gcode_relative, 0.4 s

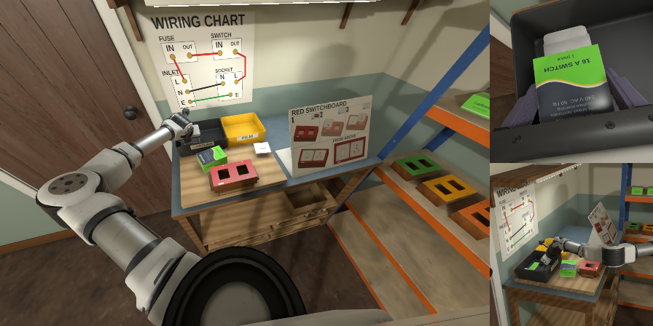R 923 188 80, 63 11 -77, 17 -99 0, 87. Base. Camera 249 -9 600, 67 -8 -74, -12 -99 0

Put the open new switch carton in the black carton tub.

G91 G1 X0.0 Y0.0 Z0.0 A0.0 B0.0 C0.0 S101.5
